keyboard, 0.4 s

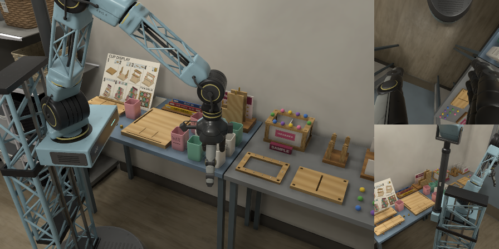R 59 706 910, 0 100 0, 13 0 99, 152, tips 0 -92 176, 30 90 178, 0 90 178, -30 90 178. Base. Camera 1020, -2 52 85, 100 3 0

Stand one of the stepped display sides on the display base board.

B 0 0 13.6
